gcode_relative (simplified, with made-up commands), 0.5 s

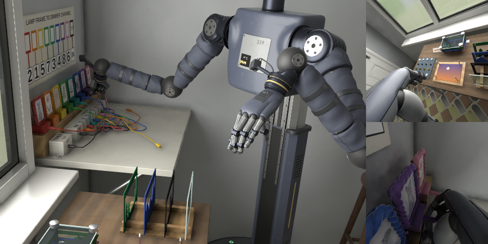R 339 -784 94, 30 -38 -88, -78 -63 0, 1, tips 13 36 105, 18 58 109, 6 45 63, -10 43 56, -22 42 51. L 422 292 261, 0 0 -100, -100 0 0, 96, tips 15 12 123, 21 -106 124, 4 -106 125, -13 -107 122, -28 -104 102. Base. Camera 1150 933 646, -59 -74 -34, -79 61 5

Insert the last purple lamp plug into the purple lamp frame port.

T1 G91 G1 X-6.8 Y3.0 Z-0.6 A0.0 B0.0 C0.0 S6.8
T1 M100 (thumb) 0.2 -2.7 -0.1
T1 M100 (index) -0.2 4.4 0.1
M100 (base) 0.2 0.0 0.0
